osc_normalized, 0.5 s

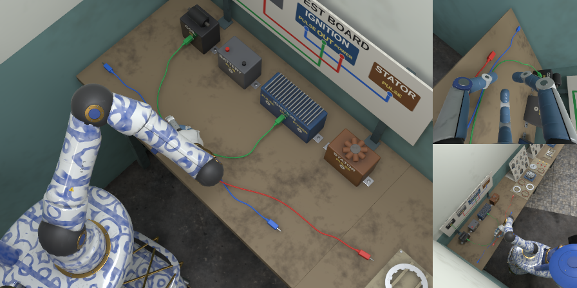R 461 -38 94, 37 74 -56, 90 -14 42, 31, tips 0 -24 147, 20 12 147, -20 12 146. Camera 6 -545 1550, 30 24 -92, 53 -85 -5

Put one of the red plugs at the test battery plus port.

[-0.065, 0.226, -0.281, -0.021, 0.009, 0.406, 0.56, 0.000, 0.000, 0.000, 0.000, 0.000, 0.000, 0.000, 0.000, 0.000]
